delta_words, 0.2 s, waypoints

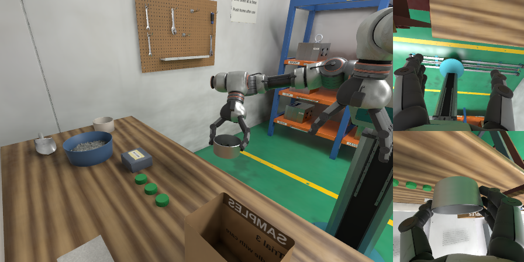R 111 327 619, -19 76 -62, 95 0 -30, 88, tips 0 -56 145, 23 46 147, 0 50 146, -23 47 147. L 360 219 436, 0 100 0, -68 0 73, 126, tips 0 76 145, 23 -74 147, 0 -74 147, -23 -74 147. Base. Camera 481, 0 42 91, 100 -1 0

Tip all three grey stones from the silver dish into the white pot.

R right 0 close 15t500514501i500492500m500489500r500492500 L right 0 B500499500
